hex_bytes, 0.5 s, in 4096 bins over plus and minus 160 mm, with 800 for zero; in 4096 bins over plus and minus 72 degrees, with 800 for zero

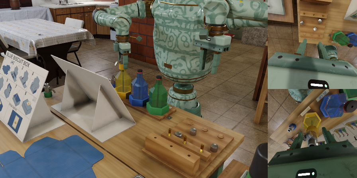R -53 399 1179, 0 100 0, 35 0 -94, 65. L 264 283 798, -1 100 0, -63 -1 78, 39. Base. Camera 590, 0 42 91, 100 -1 0

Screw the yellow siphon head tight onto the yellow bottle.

7FB7C48088018017F2C56800800800800800800A54800800800
